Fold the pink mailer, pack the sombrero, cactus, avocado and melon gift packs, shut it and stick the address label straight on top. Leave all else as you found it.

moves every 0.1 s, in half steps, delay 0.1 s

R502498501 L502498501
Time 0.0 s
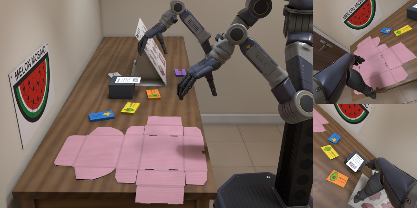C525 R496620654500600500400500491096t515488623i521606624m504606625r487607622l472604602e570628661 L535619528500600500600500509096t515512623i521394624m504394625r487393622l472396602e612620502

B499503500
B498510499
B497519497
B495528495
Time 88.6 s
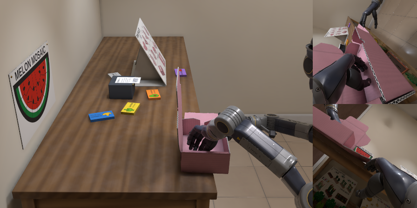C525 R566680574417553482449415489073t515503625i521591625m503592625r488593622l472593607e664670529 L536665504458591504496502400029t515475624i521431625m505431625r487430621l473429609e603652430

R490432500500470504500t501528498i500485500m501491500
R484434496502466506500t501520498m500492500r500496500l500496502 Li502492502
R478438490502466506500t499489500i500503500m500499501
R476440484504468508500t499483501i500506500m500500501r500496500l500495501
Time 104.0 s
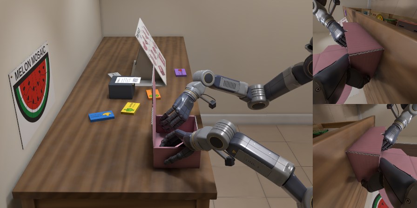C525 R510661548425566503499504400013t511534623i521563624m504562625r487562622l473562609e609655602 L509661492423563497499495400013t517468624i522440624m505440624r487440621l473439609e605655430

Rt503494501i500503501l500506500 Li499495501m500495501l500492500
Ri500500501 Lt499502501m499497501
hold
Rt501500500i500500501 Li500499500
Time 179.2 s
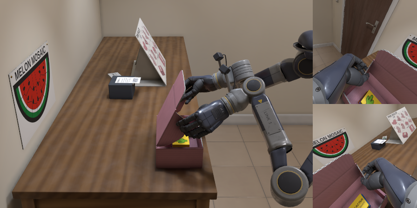C525 R523632544429559460451500587005t515541623i521564626m504557625r488554621l472555609e589647601 L523632495430559541551500586004t516458623i521436626m504442624r487442621l473441609e587647437

R518530498506496488500m500498499 L518530502494504488500
R516532498506496488500 L516532500494504488500
R514532498506496490500 L514534500494504490500
R512532498 L512534502
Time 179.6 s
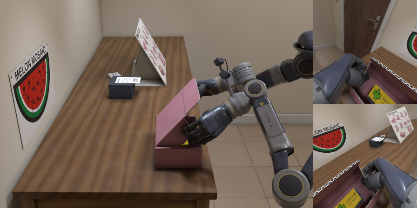C525 R527638544434565463451500587003t514541623i521562626m505556624r488554621l472555609e591649601 L526638495435565539551500586003t516460623i521439625m504444623r487442621l473441609e590649436

R510532496e516512508 L510532504
R508522496t501508497 L506522504t500492497
hold
hold
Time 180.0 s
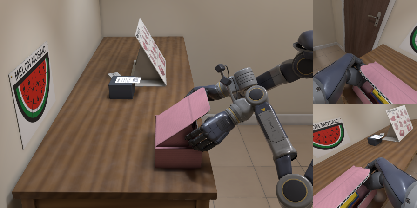C525 R528643545435566463451500587003t514541623i521561625m505555624r488554621l472555609e593651603 L528643494436566539552500586003t516460623i521440625m504444623r487442621l473441609e592652436

hold
R500502502t501504499i499495499 L502504498t500496499i500505499
R500502508t499500500i500499500 L502502492t500501500i500501500e504498488
R502502506t500498500i500502500m500502500r500502500l500502500 L500502494t500502500i500498500m500498500r500498500l500498500
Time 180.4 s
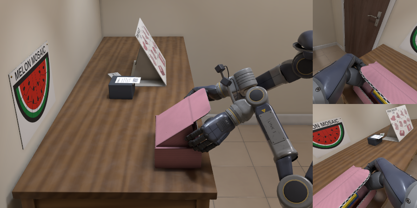C525 R528643546435566463450500587003t514540623i521561625m505556624r488554621l472555609e594651604 L528643493436566539552500585004t516460623i521440625m504444623r487442621l473441609e593652435

Rt500497500i500503500m500503500r500503500l500503500 L500502498t500503500i500497500m500497500r500497500l500497500
Rt500496500i500504500m500505500r500505500l500505500 Lt500504500i500496500m500495500r500495500l500495500
R504498500500498498500t500490501i500508500m500509501r500512500l499510500 L506498500t500509501i500493500m500492501r500493500l500492500
R522490502502494496500t500490501i500508500m500508501r500509500l500508500 L522490496498506496500t500509501i500493500m500493501r500493501l500491500
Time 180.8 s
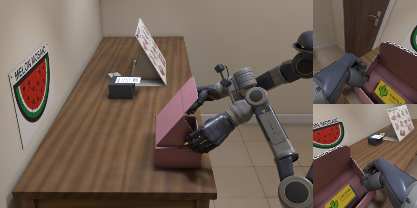C525 R529643546436567462449500586013t514535624i521566626m504561624r488560621l472561609e594651604 L528643493437567539553500585014t516465623i521435625m504438624r487437621l473436609e593652434

R540480508506490492500t501491501i500505500m500506501r500508500l500509500 L540480492494512492500t499508501i500496500m500494501l500494500
R542472518508486488500i500499500 L544472480490514488500i500499500m500497501
R536472530512482484500i500497500e500476528 L534472468488516484500i500501500e498474472
R520476544516480482500i500497500e504468538 L516476454484520480500t500501500e502468460
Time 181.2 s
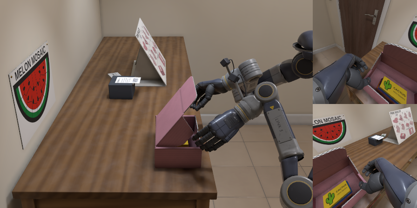C525 R537638550446575460441500580026t515527625i521569626m504567625r488568621l472570609e594648608 L536638489447575541561500579026t515473624i521431625m504433625r487432622l473430609e593649430

R508476552520480480500t500499500m500501501l500501500e504464540 L502478444480522478500i500501500e506468456
R502472546524482484500e496458534 L488478446482526482500i500501500e512472458
R502468530528482492500t500499500m500501500r500501501l500501500e490452528 L476480456488530488500t500499500r500501500l500501500e516478462
R506466512530482500500t500499500i500501500e486440528 L466484470494534492500t500495499i500502500m500501500
